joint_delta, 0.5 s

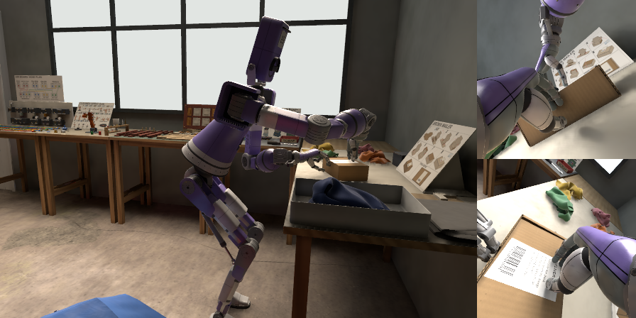R joints 105 6 -66 61 91 -75 -49, 562 103 885, 1 -1 -100, -12 99 -1, 31, tips 15 24 124, 21 70 126, 3 71 126, -12 70 122. L joints 23 12 -50 125 -78 -71 67, 440 66 841, 73 23 -64, -61 -19 -77, 20, tips 15 -29 124, 24 -64 125, 7 -63 125, -10 -40 66. Torso joints 358. Base. Camera 353 -1458 1165, -21 96 -20, 97 22 2

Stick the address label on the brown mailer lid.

R467567494657478505588501t500500500i500500500m501502501r500501500 L500500501500501500500501t500500500m499499500r500500500 B500500500
